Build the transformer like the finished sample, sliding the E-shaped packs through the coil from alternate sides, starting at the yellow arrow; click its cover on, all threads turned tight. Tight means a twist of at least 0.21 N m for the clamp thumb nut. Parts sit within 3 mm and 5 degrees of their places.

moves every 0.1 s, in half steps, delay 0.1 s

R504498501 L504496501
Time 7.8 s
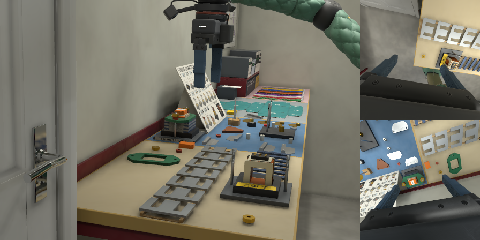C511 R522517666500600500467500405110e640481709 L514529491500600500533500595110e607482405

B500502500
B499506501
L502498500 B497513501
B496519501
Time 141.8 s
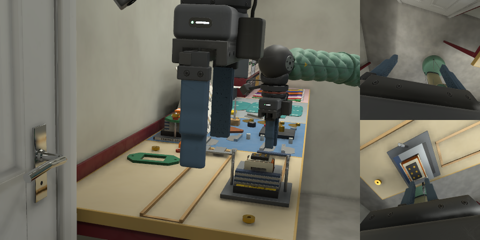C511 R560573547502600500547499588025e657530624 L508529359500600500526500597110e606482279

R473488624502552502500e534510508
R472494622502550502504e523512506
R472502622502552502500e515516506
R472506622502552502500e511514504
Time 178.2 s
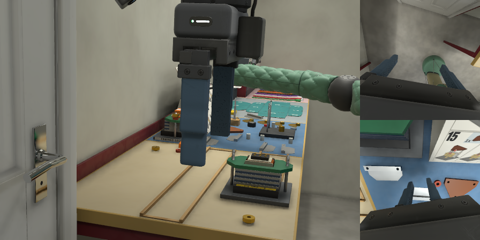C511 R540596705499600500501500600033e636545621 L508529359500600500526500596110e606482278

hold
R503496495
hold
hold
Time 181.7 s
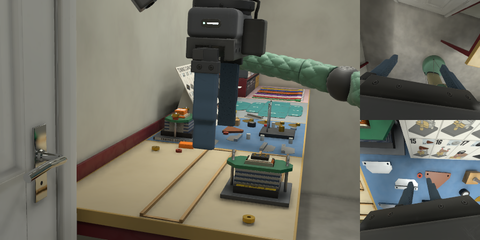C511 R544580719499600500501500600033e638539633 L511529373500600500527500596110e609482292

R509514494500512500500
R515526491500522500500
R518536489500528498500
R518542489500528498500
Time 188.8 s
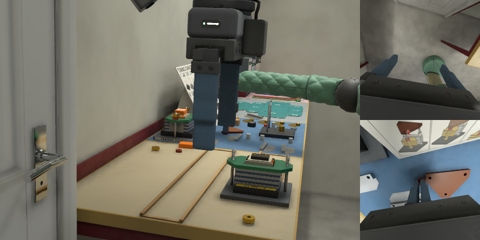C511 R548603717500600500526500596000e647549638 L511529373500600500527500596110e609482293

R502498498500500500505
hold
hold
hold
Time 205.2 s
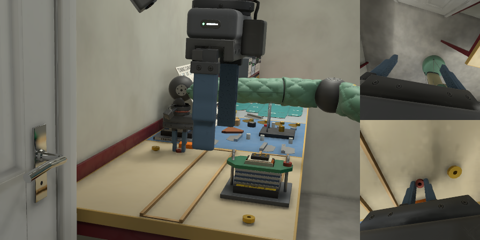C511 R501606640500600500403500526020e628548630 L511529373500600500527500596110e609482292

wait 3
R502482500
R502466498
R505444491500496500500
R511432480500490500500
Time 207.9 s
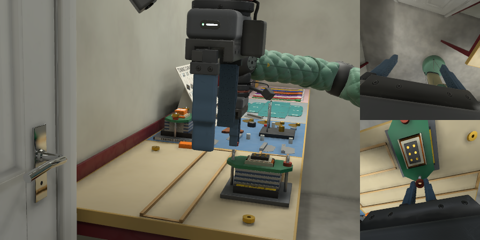C511 R537575549501600500473500404020e632535630 L511529373500600500527500596110e609482293

hold
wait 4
R503498504
hold
hold
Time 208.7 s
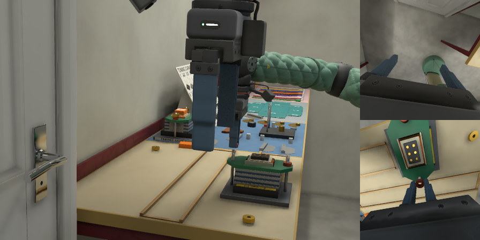C511 R537576549500600500474500404020e632536630 L511529373500600500527500596110e609482292

R502498502
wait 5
R502502502
R502506502
R502508502
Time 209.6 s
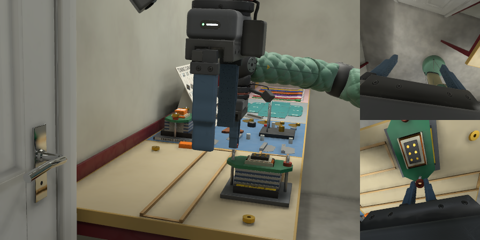C511 R537576549500600500474500404020e632536630 L511529373500600500527500596110e609482292

R502508502
R502510502
R502514502
R504520499
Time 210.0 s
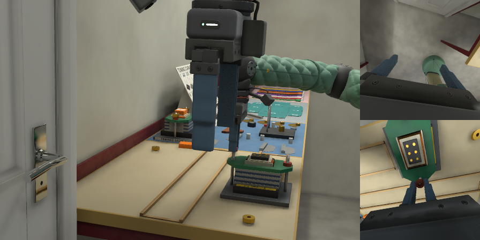C511 R537578549500600500474500404020e632537631 L511529373500600500527500596110e609482292

R504524499
R502520502
R502512502
R502504502
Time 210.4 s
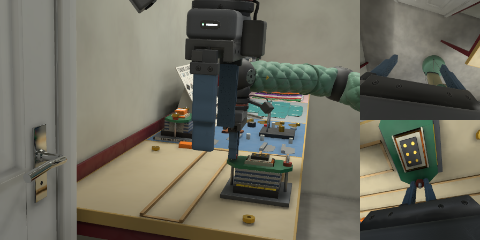C511 R537584549500600500474500404020e632539631 L511529373500600500527500596110e609482292

hold
hold
R502498500500500500513
hold
hold
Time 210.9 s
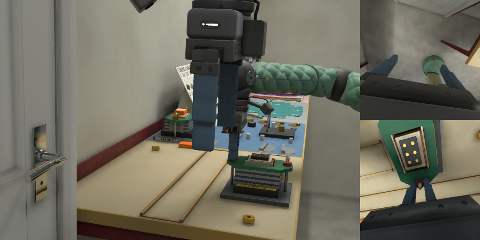C511 R537584549500600500474500404021e632540631 L511529373500600500527500596110e609482292

R502498502
hold
hold
R502484502
R502468502
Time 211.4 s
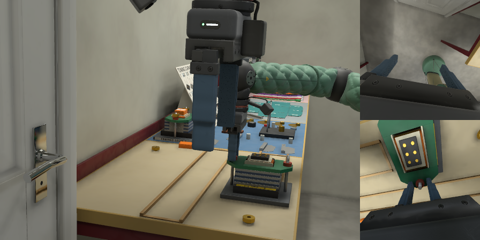C511 R537584549501600500474500404033e632540631 L511529373500600500527500596110e609482292

R499452508
R493446517e495482495
R478452540500504500500e497484496
R464464565500506500500e500490498
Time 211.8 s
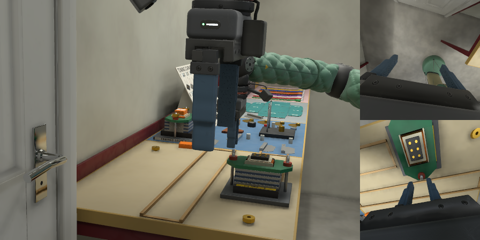C511 R535574551500600500473500404033e633537631 L511529373500600500527500596110e609482292

R452482587500508500500
R443492603500508502500
R440502610500508502500
R440506610500508500500e483510495
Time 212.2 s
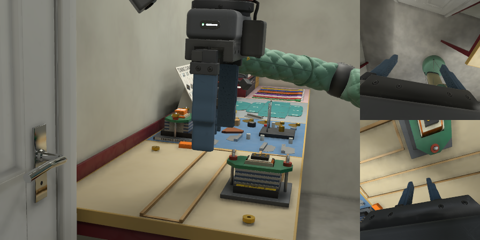C511 R524571570500600500468500405033e633536631 L511529373500600500527500596110e609482293

R438512610500508500500e474506490
R437514608502508502500
R439518608502510502500
R438520610502510502500
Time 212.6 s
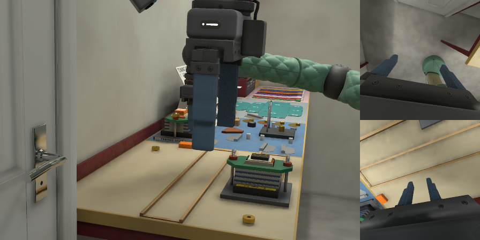C511 R509574594501600499462500408033e630537630 L511529373500600500527500596110e609482292

R439520608500508502500
R438524610500508502506
R437526608502508502500e433510467
R439530606502508502500e428510462
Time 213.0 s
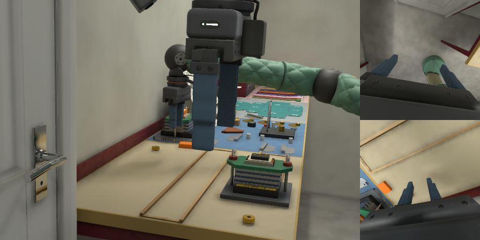C511 R497578614500600499457499410035e623540626 L511529373500600500527500596110e609482292

R442532597502508502500
R448536588502508502500
R459542570502506502500
R474546547
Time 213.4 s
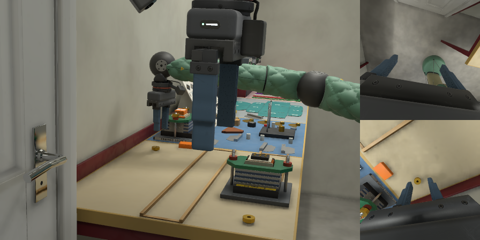C511 R484586635500600499451499413039e610542619 L511529373500600500527500596110e609482292

R488540524502502500500
R497530509
R500516500
hold
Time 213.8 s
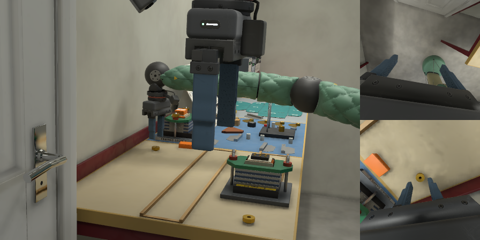C511 R480595642501600500450500414039e605547615 L511529373500600500527500596110e609482292

hold
hold
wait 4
R504496497
hold
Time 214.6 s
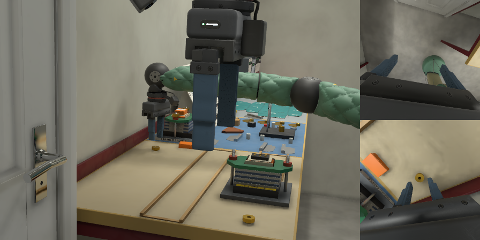C511 R480595641501600500450500414039e604547615 L511529373500600500527500596110e609482292

hold
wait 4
R504510501
R504524501500500502500
R505534503
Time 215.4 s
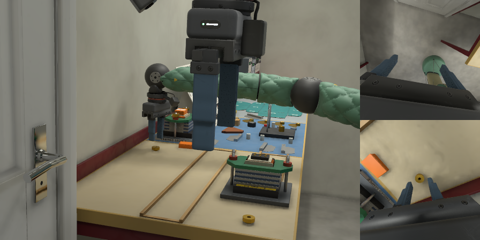C511 R480597641500600500450500414039e605547616 L511529373500600500527500596110e609482292

R502534502
R502530500
R502522500
R502510500
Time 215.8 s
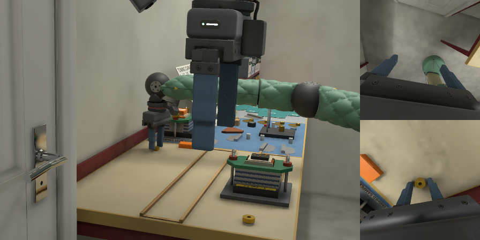C511 R480604642500600500450500414039e605551617 L511529373500600500527500596110e609482292

hold
hold
R504498499500500500460
hold
hold
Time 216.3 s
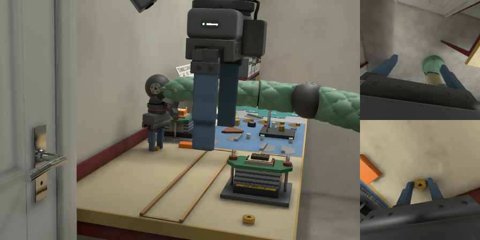C511 R480605642500600500450500414039e606552617 L511529373500600500527500596110e609482292

hold
R502496500
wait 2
R502482500
R504466499
